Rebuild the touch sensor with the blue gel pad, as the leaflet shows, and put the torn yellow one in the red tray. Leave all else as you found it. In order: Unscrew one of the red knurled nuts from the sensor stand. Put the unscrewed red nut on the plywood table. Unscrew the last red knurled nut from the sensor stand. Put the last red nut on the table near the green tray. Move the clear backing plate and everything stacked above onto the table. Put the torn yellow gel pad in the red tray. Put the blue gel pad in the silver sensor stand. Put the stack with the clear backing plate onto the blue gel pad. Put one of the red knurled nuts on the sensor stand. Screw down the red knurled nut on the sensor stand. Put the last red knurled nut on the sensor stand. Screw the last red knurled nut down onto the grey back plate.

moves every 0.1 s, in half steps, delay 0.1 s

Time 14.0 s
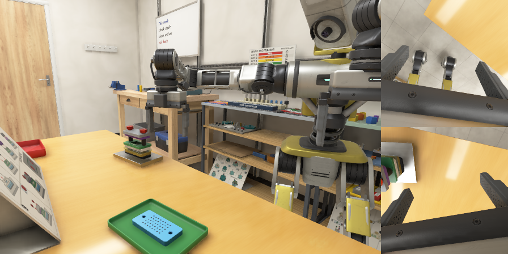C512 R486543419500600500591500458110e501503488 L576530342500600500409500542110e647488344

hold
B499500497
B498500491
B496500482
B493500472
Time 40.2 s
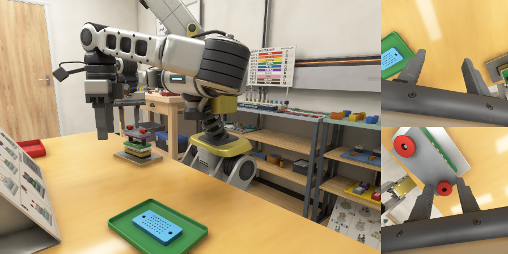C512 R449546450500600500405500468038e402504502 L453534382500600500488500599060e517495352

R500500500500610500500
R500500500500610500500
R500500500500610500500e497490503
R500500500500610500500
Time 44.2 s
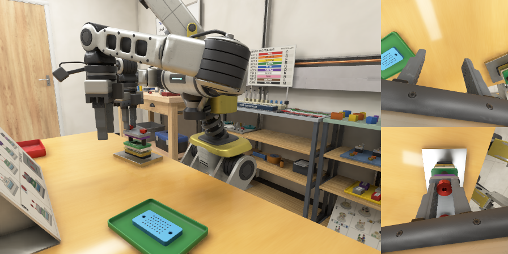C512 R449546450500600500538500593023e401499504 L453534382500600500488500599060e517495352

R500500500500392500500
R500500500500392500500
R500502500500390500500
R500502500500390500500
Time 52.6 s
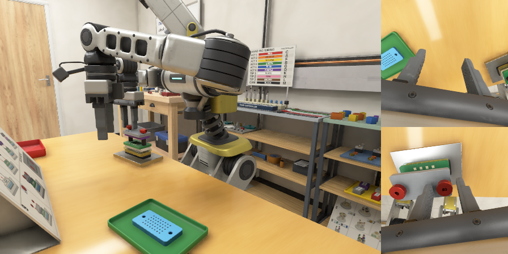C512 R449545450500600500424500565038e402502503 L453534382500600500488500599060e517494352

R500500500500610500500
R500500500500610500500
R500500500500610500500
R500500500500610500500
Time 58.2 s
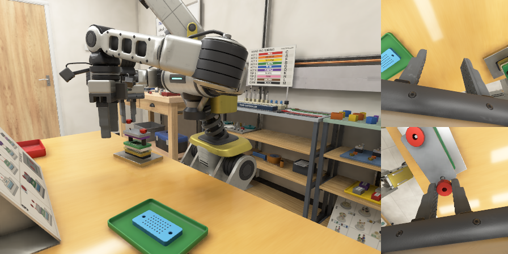C512 R446540449500600500415500448023e401501505 L454535389500600500501500600054e514495353

R440504494500534502500e495502532 L513504577500538500500
R438508494500536502500e495504532 L513504577500538498500
R438512494500536500500e498506528 L515504577502538499495
R442516495500536500500 L515502577502538500500
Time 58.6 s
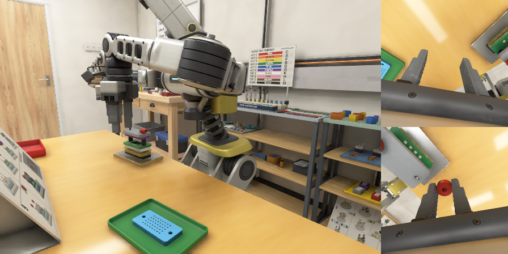C512 R435540448500600500405500468023e400502510 L457536404500600499526501597054e507494355

R446522496500536500500 L513504577500538500500
R448528494500536502500 L513504577500538500500
R450532495500534502500 L514504575502538500496
R454538496500534500500 L514504573502536499500
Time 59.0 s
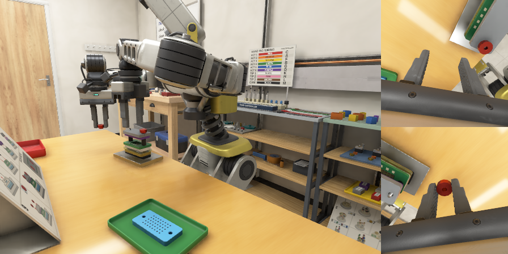C512 R422545447500600501400500495023e400504514 L460536421500600499553501585049e496493360

R456542496498536500500 L513504569500534498500
R458544496498536501500 L511502552500526500500
R460546495500534502500 L506502534500516500500
R466546496500530500500 L502502517502508500500
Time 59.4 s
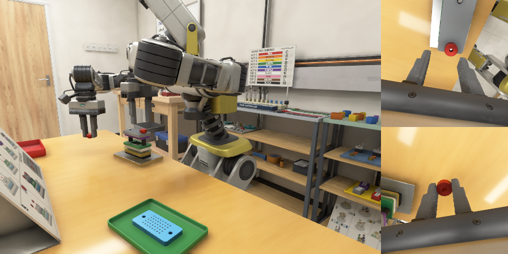C512 R412554446500600500402500522023e400509517 L463537435500600500572500569045e486493368

R474544498500524500500
R484548498500514500500 L500500498500500500500
R492550498
R498542500 L500500500
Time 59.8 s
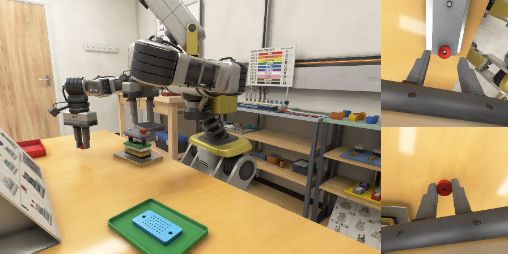C512 R407564446501600500408500539023e401513517 L463537437500600500575500567045e484493369

R500528500
R500514500
hold
hold
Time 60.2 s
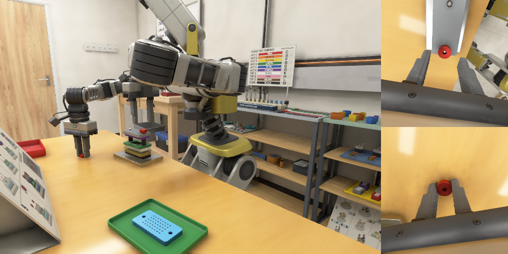C512 R406571446500600500408500539023e401516518 L463537437500600500574500567045e484493369

R500500500500500500521 L500510500500500500497
L500522500500498500495
L498530500e500510500
R500498500 L498532500500496500500
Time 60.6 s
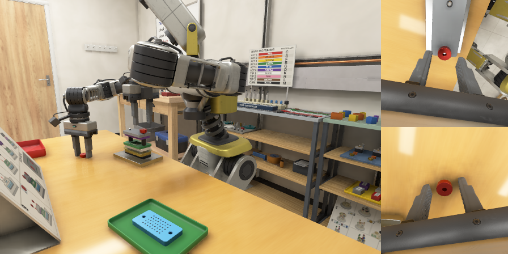C512 R406571446500600500408500539044e401516518 L463540437500600500574500567040e484494369

R500486500e498488501 L500528500
R500472500e496480499 L500522500
R500458500 L500512500
R500450500 L500504500500496500460
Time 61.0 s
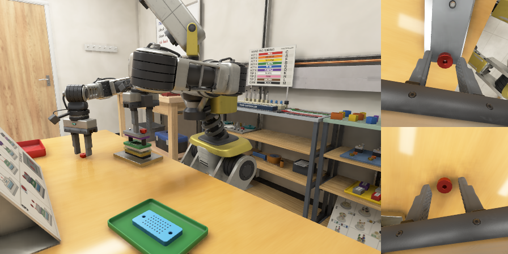C512 R406568446500600500408500539044e401514518 L463546437500600500573500569040e484497369

R500456500 L500500500500472500500
R500470500 L500500500500444500500
R500486500 L498500500500420500500
L498500500500404500500
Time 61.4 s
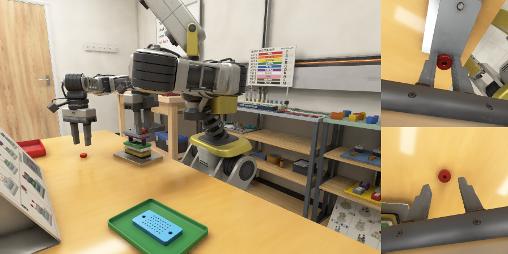C512 R406559446500600500408500539044e400510517 L463546437500600500557500582024e484497369

L498500500500396502500
L498500500500394502500e502484500
L498500500500396500500
R500500500 L498500500500396500500
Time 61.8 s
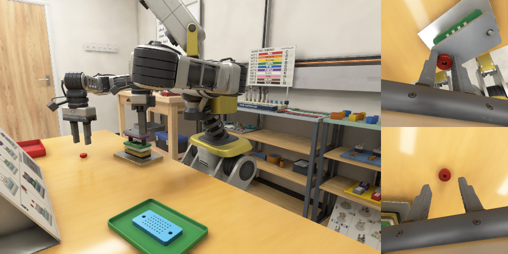C512 R406558446500600500408500539044e400510517 L463546437500600500485500599024e485495369

L498500501500394500500
L498500501500394500500e501480502
L498500501500396500500
L498500501500396500500
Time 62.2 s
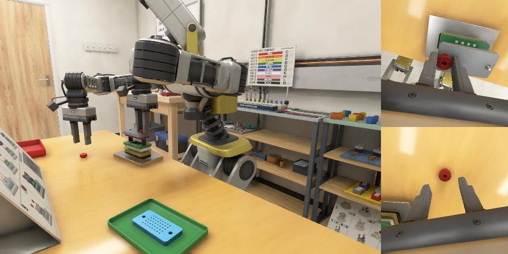C512 R406558446500600500408500539044e400510517 L463546437500600500419500559024e485492368

L498500501500396500500
L498500501500396500500
L498500501500394500500
L498500501500394500500e501480506
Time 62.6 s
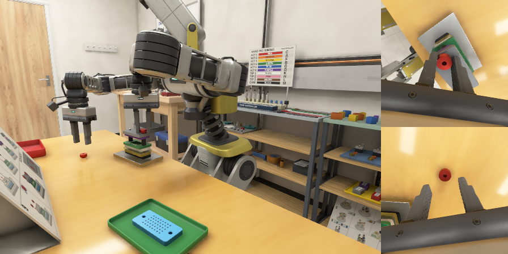C512 R406558446500600500408500539044e400510517 L463546437500600500401500485024e486489369

L495500503500396500500
L496500501500396500500
L496500501500396502500
L496500501500394502500
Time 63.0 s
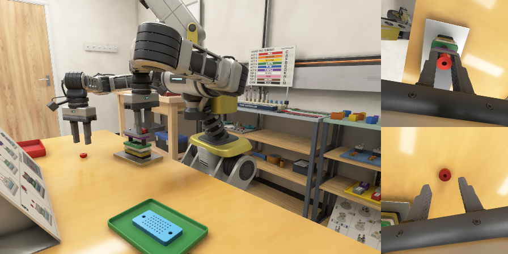C512 R406558446500600500408500539044e400510517 L463546437501600500441500419024e486485369

L496500501500394502500e503478505
L494500501500396502500
L494500501500396502500
L494500501500394502500
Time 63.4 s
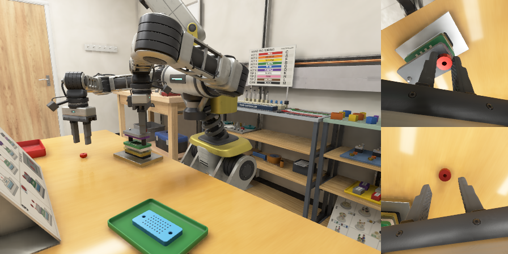C512 R406558446500600500408500539044e400510517 L464546437501600500516500401024e487481370

L494500499500394500500e504476507
L494500499498396500500
L496500499498396501500
L496500499498398501500
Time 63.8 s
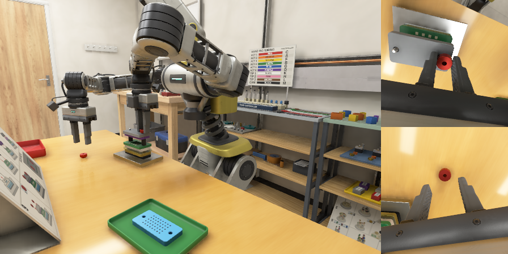C512 R406558446500600500408500539044e400510517 L463546438501600501581500442024e488477371

L496500499500412500500
L496500499500432500500
L496500499500460500500
hold
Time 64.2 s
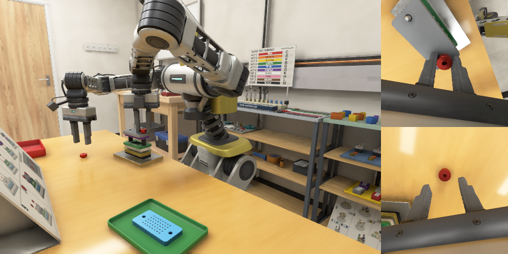C512 R406558446500600500408500539044e400510517 L463546438500600500600500503024e489473372

hold
hold
L500500500500500500500
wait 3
L498500500500518500514
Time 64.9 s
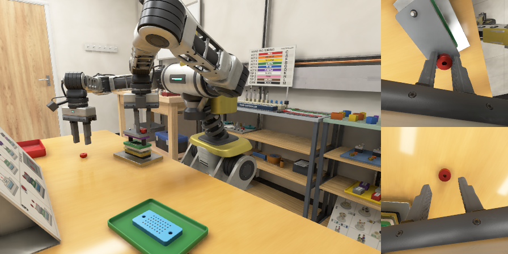C512 R406558446500600500408500539044e400510517 L463546438500600500599500510024e489473372

L496500499500540500500
L496498499500570500500
L496498499500596500500
L496498499500608500500
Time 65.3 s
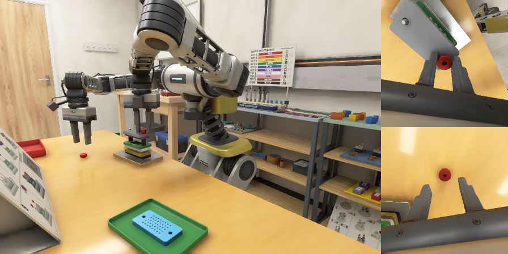C512 R406558446500600500408500539044e400510517 L463546437500600500596500472025e488476371

L500500500500612500500
L500502500500612500500
L500502500500610500500e497516497
L500500500500610500500
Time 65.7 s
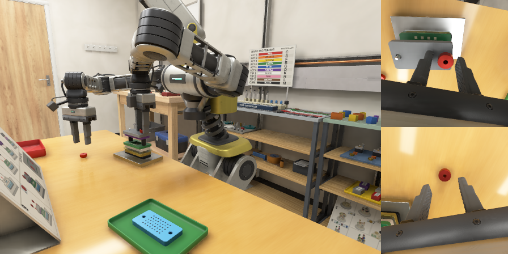C512 R406558446500600500408500539044e400510517 L463546437500600500543500410038e487481370

L500498500500610500500
L500500500500610500500
L500502500500610500500
L502500500500612500500
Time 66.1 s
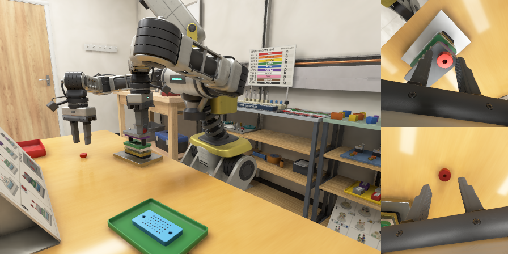C512 R406558446500600500408500539044e400510517 L463546437500600500473500404038e486484370

L500500500500612500500e499510496
L500500500500610500500
L500500500500610500500
L500500500500610500500
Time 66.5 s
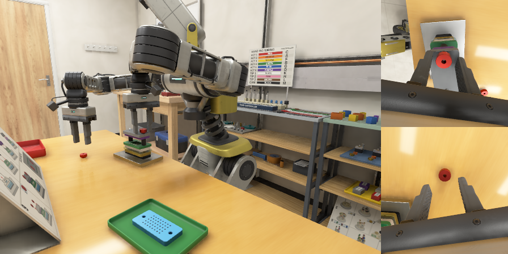C512 R406558446500600500408500539044e400510517 L463546437500600500410500456038e486487369

L500500500500610500500
L500500500500610500500
L500500500500610500500
L500500500500610500500e498510501
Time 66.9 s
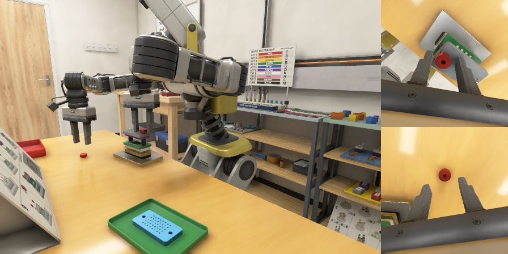C512 R406558446500600500408500539044e400510517 L463546437500600500407500537038e485491369

L500502500500610498500
L500500500500610500500
L500500500500612500500
L500500500500612500500
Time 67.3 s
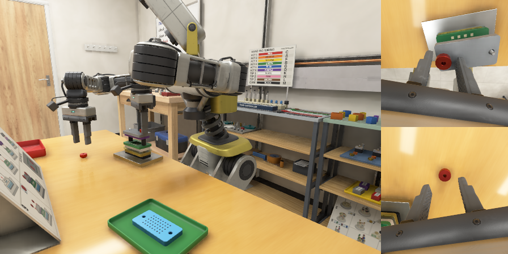C512 R406558446500600500408500539044e400510517 L463546437500600500464500593038e485494369

L500500500500606500500
L500500500500590500500e500502500
L500500500500566500462
L500500500500512500500
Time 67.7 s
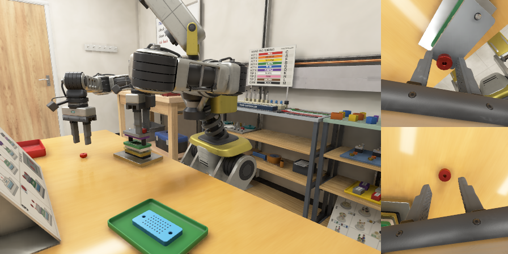C512 R406559446500600500408500539044e400510517 L463546437500600500540500592038e484497369

L500500500500458500500
L500500500500420500500
L500500500500400500500
L500500500500394500500
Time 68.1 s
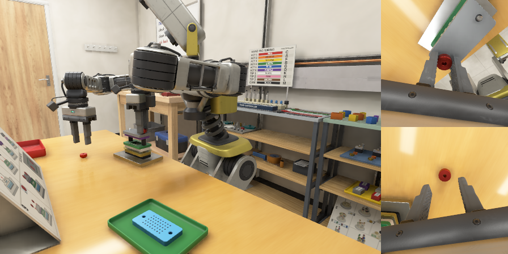C512 R406558446500600500408500539044e400510517 L463546437500600500511500599022e485496368

L501500502500392500500
L501500502500392500500e502482500
L501500502500392500500
L499500504500392500500
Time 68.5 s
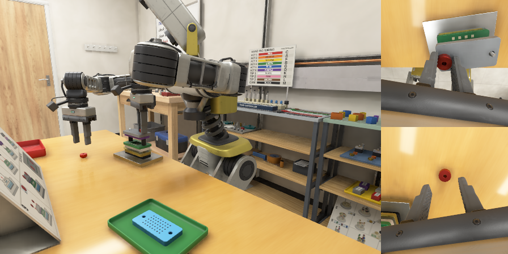C512 R406559445500600500408500539044e400510517 L463546437500600500443500582022e485493368

L499500504500392500500
L499500504500392500500
L499500504500392500500
L497500505502392500500e501480502
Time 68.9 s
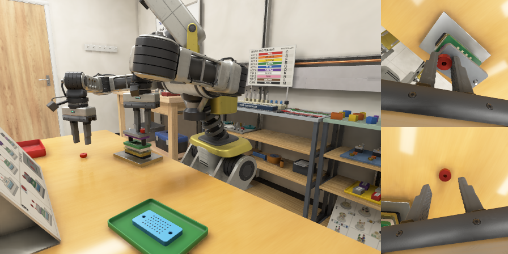C512 R406558445500600500408500539044e400510517 L463546437500600499401500515022e485491369

L497500505502390500500
L497500505502390500500
L495500505501392502500
L495500505501392502500
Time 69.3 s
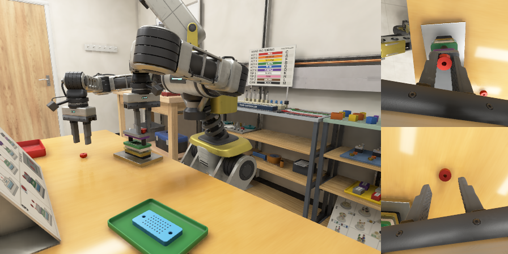C512 R406558445500600500408500539044e400510517 L464546437501600499421500438022e486487369

L495500503500392502500
L493502503500392502500e503476505
L493502503500390502500
L493502503500390502500
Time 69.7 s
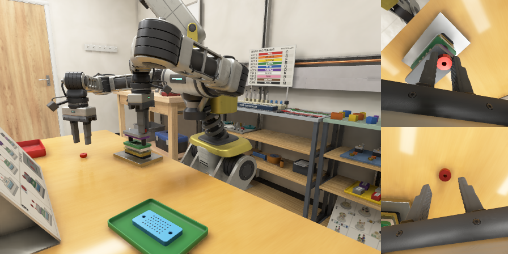C512 R406558446500600500408500539044e400510517 L464546437501600500491500400022e487483370

L494502501500392502500
L494502501500392502500
L494502499500392502500
L494502499498392501500
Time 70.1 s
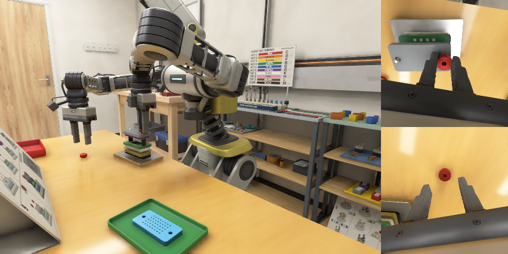C512 R406558446500600500408500539044e400510517 L464546438501600500567500425022e488479370

L494502499498394500500e504472509
L494502499500408500500
L497502497500430500500
L497502497500460500500
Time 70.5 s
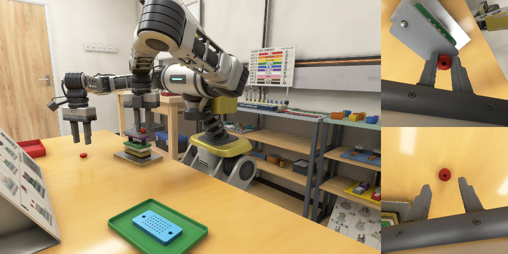C512 R406558446500600500408500539044e400510517 L463546438500600501600500492022e489474372

hold
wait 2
L500500500500500500500
hold
hold
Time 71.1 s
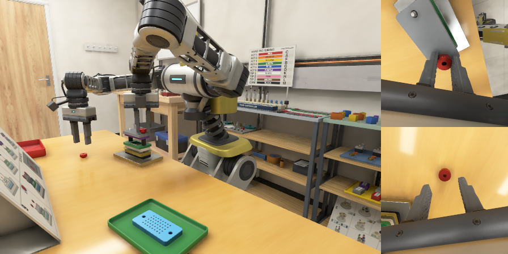C512 R406558446500600500408500539044e400510517 L463546438500600501599500510022e489473372

hold
L499500498500518500516
L499500498498540500500
L498500500500570500500
L498500500500596500500
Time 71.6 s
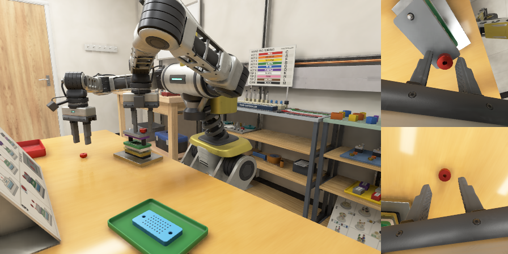C512 R406558446500600500408500539044e400510517 L463546437500600500600500496038e489474372

L500500498500606500500
L500500500500610500500
L500500500500612500500
L500500500500610500500
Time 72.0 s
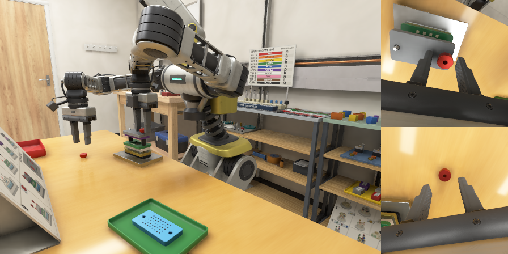C512 R406558446500600500408500539044e400510517 L463546437500600500569500428038e487479370

L500502500500610500500e497514497
L500500500500610500500
L500500500500610500500
L500500500500610500500
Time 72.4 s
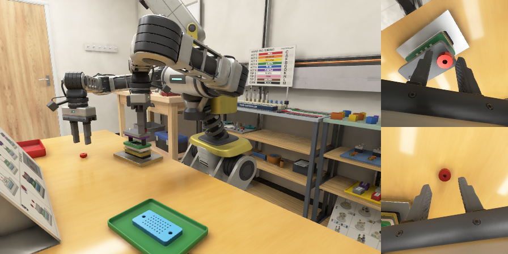C512 R406558446500600500408500539044e400510517 L463546437500600500493500400038e487483370

L500500500500610500500
L500500500500612500500
L500500500500612500500
L500500500500610500500e499512498
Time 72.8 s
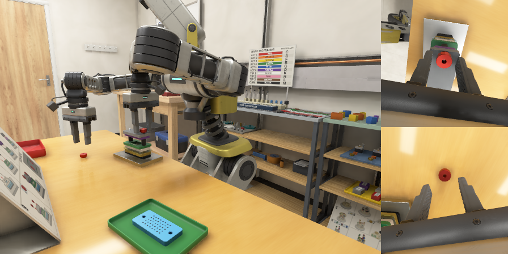C512 R406558446500600500408500539044e400510517 L463546437500600500421500438038e486488369

L500500500500610500500
L500502500500610500500
L500502500500610500500
L500500500500610500500
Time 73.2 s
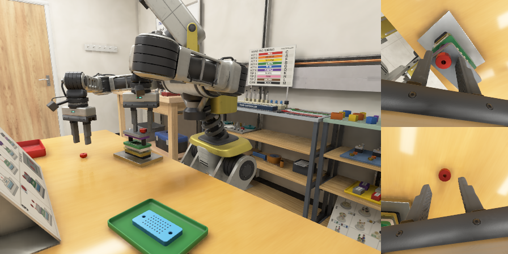C512 R406558446500600500408500539044e400510517 L463546437500600500401500517038e485491369

L502500500500610498500
L500500500500610500500e500508498
L500500500500610500500
L500500500500610500500
